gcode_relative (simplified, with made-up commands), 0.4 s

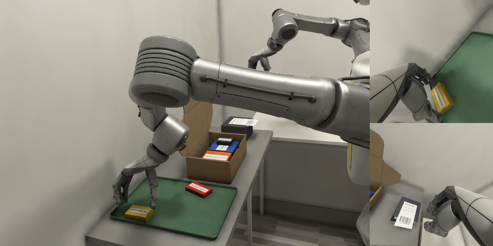R 531 -398 256, -1 -1 -100, 97 -25 -1, 24, tips 15 31 134, 25 71 135, 6 71 136, -11 71 131. L 686 277 53, -5 34 -94, -99 -15 0, 81, tips 11 -2 134, 25 -99 135, 7 -99 135, -11 -100 132. Base. Camera 153 867 565, 48 -81 -34, -87 -48 -9

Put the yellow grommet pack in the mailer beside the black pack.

T1 G91 G1 X0.0 Y0.0 Z0.0 A0.0 B0.0 C0.0 S23.8
T2 G91 G1 X1.2 Y0.3 Z-25.1 A0.0 B0.0 C0.0 S80.3
